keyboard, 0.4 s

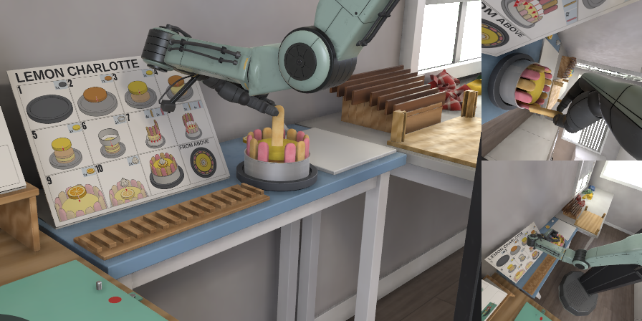R 72 313 1277, 86 48 -20, 23 1 97, 0, tips 20 41 149, 22 67 150, 8 53 78, -13 51 69. Base. Camera 486, 1 32 95, 100 -2 0

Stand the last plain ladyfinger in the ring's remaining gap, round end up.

> f25 w3 e1 x1 thumb 0 2 -1 index 0 -2 -2 middle 0 1 -2 ring 0 1 -2
